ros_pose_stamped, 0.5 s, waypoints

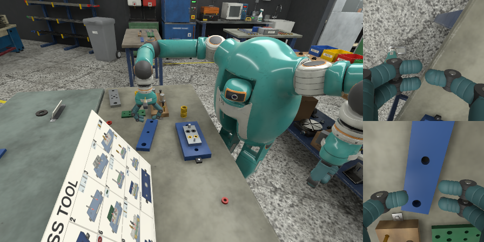R 460 -195 64, -1 0 -100, 90 -44 -1, 34, tips 0 -27 129, 12 25 131, -12 25 130. L 312 420 177, 0 -1 -100, 100 0 0, 3, tips 0 11 129, 12 -10 131, -12 -10 131. Base. Camera 765 452 553, -50 -65 -57, -81 59 3
right_pose: {position: {x: 0.4597, y: -0.1954, z: 0.0643}, orientation: {x: -0.847, y: -0.531, z: 0.002, w: 0.004}}
right_gripper: {position: 0.0344}
right_thumb: {thumb_x: 0.0000, thumb_y: -0.0265, thumb_z: 0.1293}
right_index: {index_x: 0.0115, index_y: 0.0249, index_z: 0.1307}
right_middle: {middle_x: -0.0115, middle_y: 0.0251, middle_z: 0.1305}
left_pose: {position: {x: 0.3116, y: 0.4198, z: 0.1771}, orientation: {x: 0.708, y: 0.706, z: -0.003, w: 0.001}}
left_gripper: {position: 0.0033}
left_thumb: {thumb_x: 0.0000, thumb_y: 0.0105, thumb_z: 0.1293}
left_index: {index_x: 0.0115, index_y: -0.0096, index_z: 0.1309}
left_middle: {middle_x: -0.0115, middle_y: -0.0101, middle_z: 0.1306}
base: {forward: 0.0000, left: 0.0000, turn_left: 0.000}

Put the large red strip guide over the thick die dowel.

right_pose: {position: {x: 0.5905, y: -0.3522, z: 0.0415}, orientation: {x: -0.847, y: -0.532, z: 0.001, w: 0.001}}
right_thumb: {thumb_x: 0.0000, thumb_y: -0.0259, thumb_z: 0.1295}
right_index: {index_x: 0.0115, index_y: 0.0245, index_z: 0.1307}
right_middle: {middle_x: -0.0115, middle_y: 0.0249, middle_z: 0.1305}
left_pose: {position: {x: 0.3116, y: 0.4197, z: 0.1769}, orientation: {x: 0.708, y: 0.706, z: -0.003, w: 0.000}}
left_gripper: {position: 0.0035}
left_thumb: {thumb_x: 0.0000, thumb_y: 0.0106, thumb_z: 0.1293}
left_index: {index_x: 0.0115, index_y: -0.0095, index_z: 0.1309}
left_middle: {middle_x: -0.0115, middle_y: -0.0104, middle_z: 0.1308}
base: {forward: -0.0002, left: 0.0000, turn_left: 0.000}
